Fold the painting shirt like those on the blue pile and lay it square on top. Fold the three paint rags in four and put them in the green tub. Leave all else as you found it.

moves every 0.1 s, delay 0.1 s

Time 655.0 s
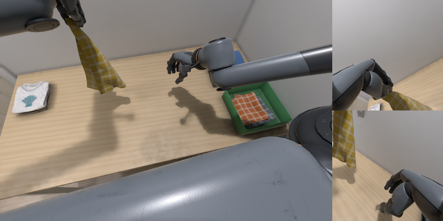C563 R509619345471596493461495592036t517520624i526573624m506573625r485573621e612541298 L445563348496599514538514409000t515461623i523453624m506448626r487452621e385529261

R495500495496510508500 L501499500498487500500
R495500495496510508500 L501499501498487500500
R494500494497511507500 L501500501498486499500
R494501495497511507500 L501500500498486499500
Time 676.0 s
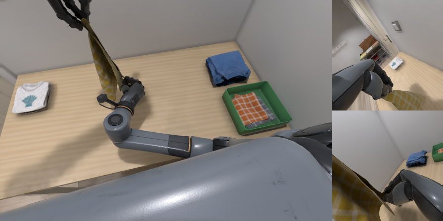C563 R464623344452535580586500552000t516542624i524551625m506550625r487547621e549620272 L447563348500600500600500503000t515460623i523453624m506448626r487452621e418500278

R503495501498497498500 L501501499500503500500e502495497
R503494502498496498500e508499505 L500502499500504500500
R504493503498496498500e509499506 L499501499500504500500
R504492502498496498500 L500501499500504500500
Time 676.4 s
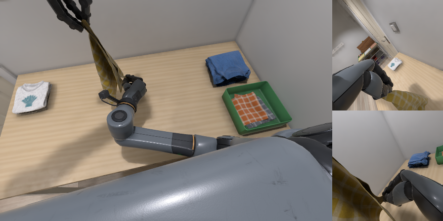C563 R466620345448539576582499557000t516542624i524551625m506550625r487547621e552620274 L447564348500600500600500498000t515460623i523453624m506448626r487452621e418498276

R506492502497496497500 L501502499500504500500
R506491502497495497500 L501502499500504500500
R507490502497494497500 L500502498500505500500
R507490502496494497500 L500503498500505500500
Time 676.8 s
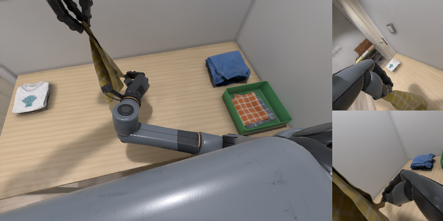C563 R468616346444545570578499563000t516542624i524552625m506550625r487547621e557619275 L447565347500600500600500491000t515460623i523453624m506448626r487452621e417498275

R507490503496494497500 L500504498500506500500
R507490503496494497500 L500503498500506500500
R507490503496494497500 L500503498500506500500
R507490502496494497500 L501503498500506499500
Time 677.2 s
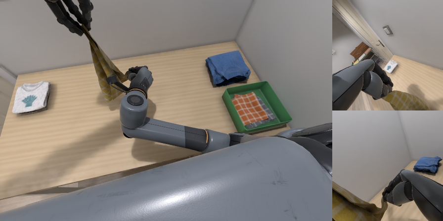C563 R471613347441550563572499569000t516542624i524552625m506550625r487547621e560619276 L447566347500600500599500484000t515460623i523453624m506448626r487452621e415498274

R508491502496494497500 L501504498500506499500
R508491502496493496500 L500504497500506500500
R508491502496493496500 L500504497500506500500
R508491502496494496500 L501504498500506499500
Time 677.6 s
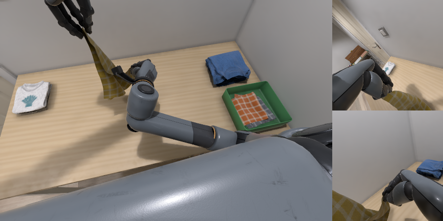C563 R474609347438557553565500576000t516543624i524552625m506550625r487547621e564618277 L447568346500600500597500474000t515460623i523453624m506448626r487452621e413499273

R508492502497494495500e510495508 L501504498499506499500
R508492502497493495500 L501505497499506499500
R509492502496493495500 L501505497500506499500
R509492502496494495500 L500505497500506499500
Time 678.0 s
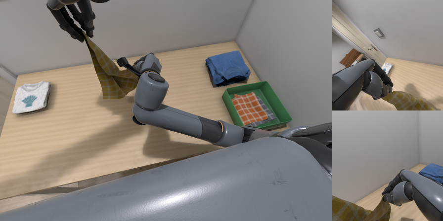C563 R478606348437565543556500583000t516543624i524552625m506550625r487547621e569616280 L448570344502600499594498465000t515460623i523453624m506448626r487452621e410500271

R508492502497494495500 L500505496499506499500
R508492501497493494500 L501505496499506499500
R509493501497493495500 L501504497500506499500e493505498
R509493501496494495500 L501505497500506499500
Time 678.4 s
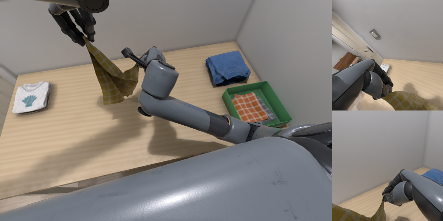C563 R481603348438571533547500588000t516543624i524552625m506550625r487547621e572614283 L448572343503600498590497456000t515460623i523453624m506448626r487452621e407501270

R509493500496494495500 L502506496499506499500
R508493500497493495500 L501505496500506499500
R508493501497493495500 L502505496500506499500
R509493500496494495500 L502505496499506499500
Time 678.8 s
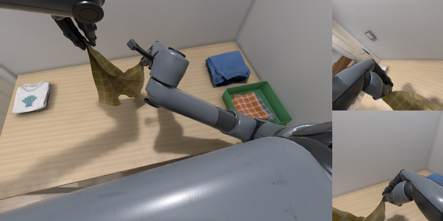C563 R484600348440576525539501592000t516543624i524552625m506550625r487547621e574613284 L449574342504600498586495449000t515460623i523453624m506448626r487452621e405502269

R509494500496494494500 L502506496499506499500
R508494500497493494500 L501506496500506499500
R508494500497493495500 L501506495500506499500
R508494500496494495500 L501506495499506499500
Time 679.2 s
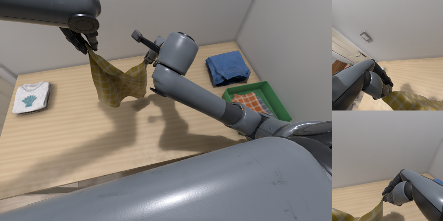C563 R489598347445582514529503596000t516543624i524552625m506550626r487547621e576610288 L450577340505600496580494441000t515460623i523453624m506448626r487452621e402504267

R508495500496494495500 L501505495499506499500
R507495500497493495500e505493509 L502505496500506499500
R507495500497493495500e505493509 L502506496500505499500
R507495499496494495500e503494508 L502506495499505499500
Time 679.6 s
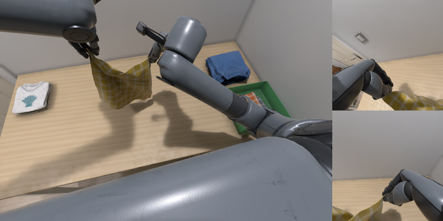C563 R491596347450586506520505598000t515543624i524552625m506550626r487547621e577608291 L450579338506600495575493435000t515460623i523453624m506448626r487452621e400504266

R507496499497494495500 L502506495499506499500
R506496500497493495500 L501506495499506499500
R506496500498493495500 L501506495500506499500
R506496499499493494500 L502506495499506499500
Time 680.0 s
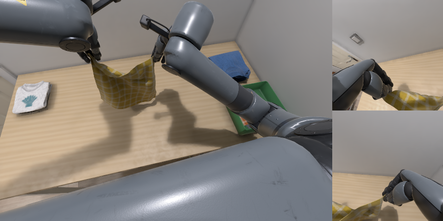C563 R495594346457590496510509599000t515544624i524552625m506550626r487547621e578605294 L451582336507600493569491428000t515460623i523453624m506448626r487452621e397506264

R506496498499493494500 L502506495499506499500
R506496498499493495500 L502505495499506499500
R506496499499493495500 L502506494499506499500
R506496499499492494500 L502506494499506499500
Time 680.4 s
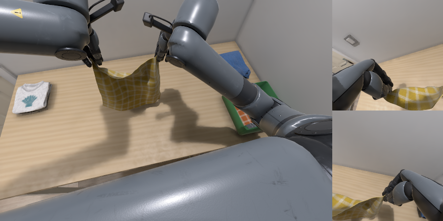C563 R498593345465593491500509600000t515543624i524551625m506550626r487547621e580603297 L452585333507599491562489422000t515460623i523453624m506448626r487452621e395508262

R506497498499493494500 L502506495499506499500
R505497498499493495500 L502506494499506499500
R505497498499493495500 L502506494499505498500
R505497498499493494500 L502506494499505499500
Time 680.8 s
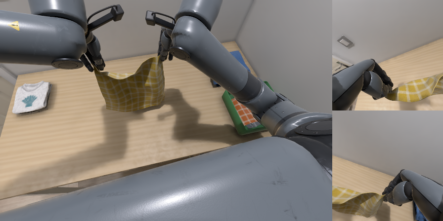C563 R500592344474596487490511599000t515544624i524551625m506551626r487547621e581600299 L453588331508599489555486417000t515460623i523453624m506448626r487452621e393509261

R505497497499493494500 L502506494499506499500
R505497498500493495500 L502506494499506499500e497500495
R505497498500493495500e507491506 L502506493499506499500
R505497497499493495500e509488507 L503506493499506499500
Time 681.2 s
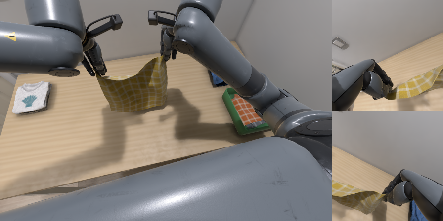C563 R503591343483597484481512597000t515544624i524551625m506551626r487547621e582597302 L454590328508599487547485413000t515460623i523453624m506448626r487452621e392509259

R505498497499493495500e509487507 L503506493499506499500
R505498497499493495500e509487506 L502506494499505499500
R504498497499493495500e509487506 L502506494499505499500
R504498497499494495500e508487506 L502506494499505499500
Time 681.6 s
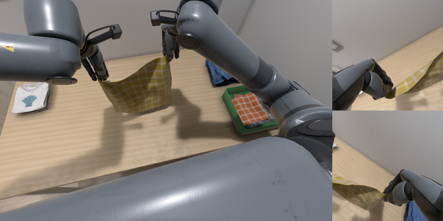C563 R505590342493598482471515595000t515544624i524551625m506551626r487547621e586591304 L455593325508598485539483410000t515460623i523453624m506448626r487452621e391511258

R504499497499494495500e508488505 L502506494499505499500
R504499498500494496500e508488504 L502505494499504499500
R503499498500495496500e508488504 L502504495499504499500
R503499497499496497500e507488504 L502504495499504499500
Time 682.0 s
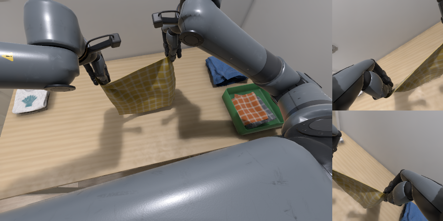C563 R507590341501598481465518592000t515544624i524551625m506551626r487547621e589586306 L456595323509598483533481408000t515460623i523453624m506448626r487452621e390512257

R502499498499496497500 L502504496499504499500e503494498
R502499498500496497500i499482492e506489503 L502504496499503499500e509483498
R502499498500497498500e508487502 L504503496500503500500e520468499
R503499498499497498500e507488502 L502502497500502500500e529459498
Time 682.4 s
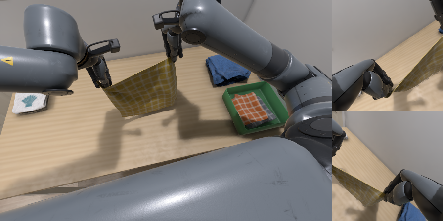C563 R508589340506598481461520590000t515544624i524551625m506551626r487547621e591583307 L457597321509598481528479406000t515460623i523453624m506448626r487452621e391509256

Re506489502 L500501498500501500500e528463496
R502500499500498499500 L499500499500501500500e521475497
Rt506527487 Le512487498
Re502497500 L498500499
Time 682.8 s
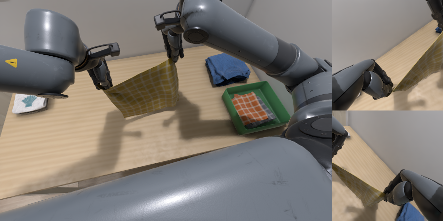C563 R508589339508598481458521588000t515544623i524551625m506551626r487547621e593578308 L457597321509598481526479406000t515460623i523453624m506448626r487452621e402495256

hold
hold
hold
hold
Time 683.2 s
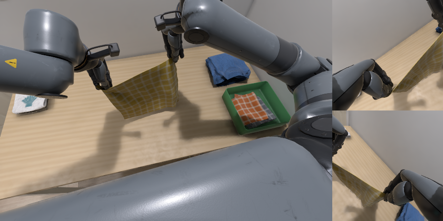C563 R508589339508598481458521588000t515544623i524551625m506551626r487547621e594577308 L457597320509598481526479406000t515460623i523453624m506448626r487452621e403493255

hold
hold
hold
L500500500
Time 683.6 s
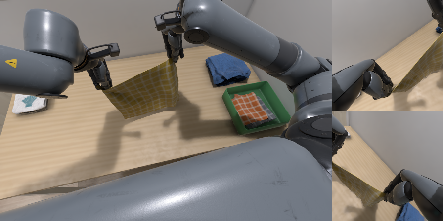C563 R508589339508598481458521588000t515544623i524551625m506551626r487547621e594577308 L457597320509598481526479406000t515460623i523453624m506448626r487452621e403493255

hold
hold
hold
hold
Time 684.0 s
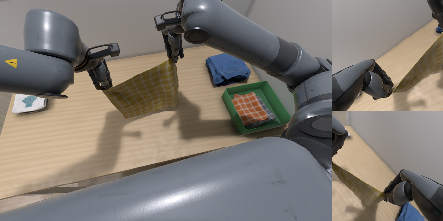C563 R508589339508598481458521588000t515544623i524551625m506551626r487547621e594577308 L457597320509598481526479406000t515460623i523453624m506448626r487452621e403493255

hold
hold
hold
hold
hold
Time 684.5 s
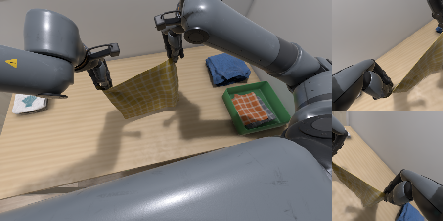C563 R508589339508598481458521588000t515544623i524551625m506551626r487547621e594577308 L457597320509598481526479406000t515460623i523453624m506448626r487452621e403493255

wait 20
R499501500501500498500 L500501500
R499502501502500497500 L500502500e495506502
R499503501502500495500e498493505 L499503501e492509502
R499504501502500494500e499488506 L499503501e493509502
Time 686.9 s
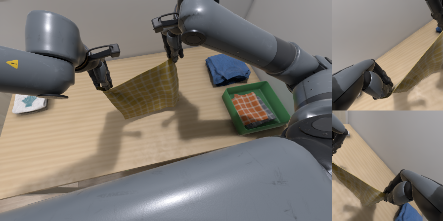C563 R508590339511598482459521589000t515544623i524551625m506551626r487547621e593577309 L457598320509598481526479406000t515460623i523453624m506448626r487452621e402494256

R499504501503500494500e499486507 L499504501e494508503
R500504501503499494500e499488506 L500504501500501500500e494508503
R499505500503499494500e496492506 L500503501e494508502
R499505500503500494500e494495506 L499503500e494508502
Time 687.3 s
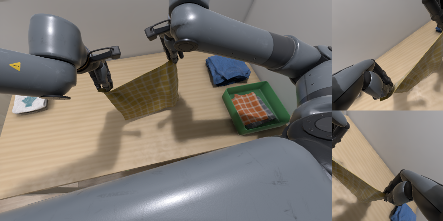C563 R508592340520597486460521589000t515544623i524551625m506551626r487547621e593572312 L457600321508598481525479406000t515459623i523453624m506448626r487452621e399498257

R499504500503500494500e494493507 L499504501e495508503
R499504501503499493500e495490507 L499504501e495508503
R499504501502499494500e496490506 L500503500e495508502
R500503500502500496500e498491504 L500502500e496507501
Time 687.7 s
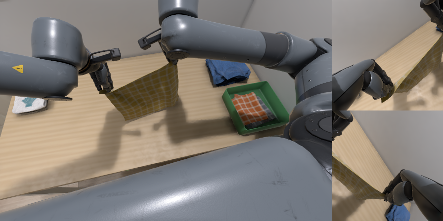C563 R508594340530595491461521590000t515544623i524551625m506551626r487547621e590568315 L456601321508598481525479406000t515459623i523453624m506448626r487452621e397502258

Le497505501
R500500500
hold
hold
hold
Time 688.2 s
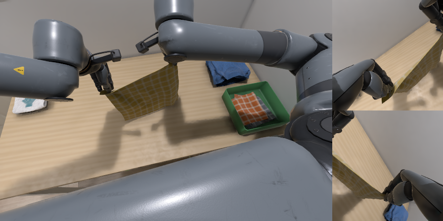C563 R508595340532595492462520590000t515544623i524551625m506551626r487547621e590567316 L456602321508598481525479406000t515459622i523453624m506448626r487452621e396504258

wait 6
L500500500
hold
hold
R499501502 L499501502
R498503505 L498503505
R497505508 L496505508
R496506511 L495506511
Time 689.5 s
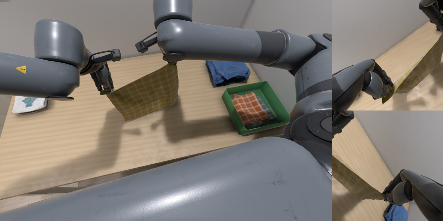C563 R507596342532595492462520590000t515544623i524551625m506551626r487547621e589567316 L455603323508598481525479406000t515459622i523453624m506449625r487452621e396504260

R495507513500499500500 L494507513
R493508515 L493508515
R493508516499500501500 L493508516
R493508517 L492508517
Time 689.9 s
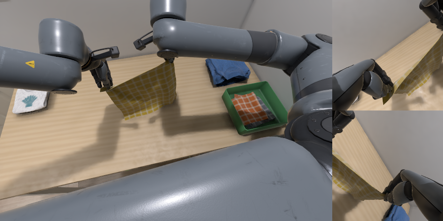C563 R505599348532595492461521590000t515544623i524551625m506551626r487547621e587568317 L453606329508598481525479406000t515459622i523453624m506449625r487452621e396506262

R493509517500500502500 L492508517e505503509
R494509517500500502500 L492509517e504504509
R495510516500500502500 L493509516e500511509
R494511515 L494511515501500501500e495517508
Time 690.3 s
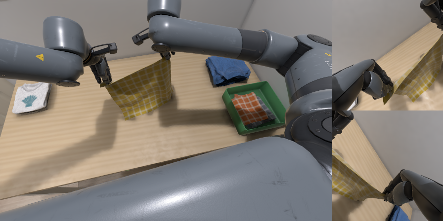C563 R502602355529595490461521590000t515544623i524551625m506551626r487547621e585569318 L450610336508598480525479406000t514458622i524453624m506451624r487452621e398508266

R494512515500501501500 L493512515
R494512515500501502500 L493513514
R494513514 L494513514501499500500
R495514514501500501500 L495513514i499512494m500505496r500496500
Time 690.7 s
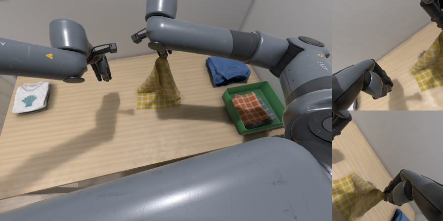C563 R499608362527596490461521590000t515544623i524551625m506551626r487547621e582571319 L447615343507598481526480405000t515458622i524452624m506451624r487452621e397514270

R495514514501500502500 L495513513501500500500
R494514513 L494514513m500506496
R494515513 L493514513501500500500t504485494i499509496m500505498
R494515513501500501500 L494515513t503493497i500504498m500502499
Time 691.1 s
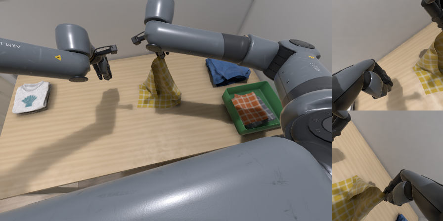C563 R496614368525596490461520590000t515544623i524551625m506551626r487547621e579573319 L444621349507598482526480405000t515457622i524451624m506450624r487448621e398518274

R495515513 L494515513501500501500t502501500i500499500m500499500
R496515512e495502501 L495515512t501502500i500499500
R496514511500500501500e495501501 L496514511501500500500t501502500
R496513511501500502500 L496514511
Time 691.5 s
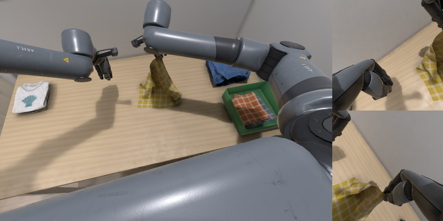C563 R494621374524596490461519590000t515544623i524551625m506551626r487547621e575575320 L442628355507598483526482405000t515460622i524449625m506449624r487448621e400524279

R496513509 L495513509501500500500
R496512508 L496511508t501499500e504507506
R497508506 L497508506501500500500m500501500e504504505
R498505504 L499506504i500501500
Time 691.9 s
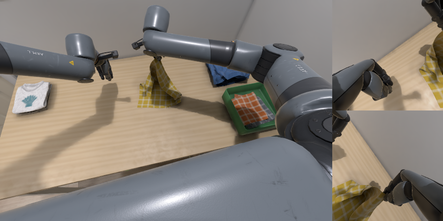C563 R492626377523597491461518590000t515544623i524551625m506551626r487547621e573576320 L440633358507598484526482405000t516460622i524449625m506449624r487448621e402528282

L499503502
R500501500
hold
hold
Lt501498499i500501499
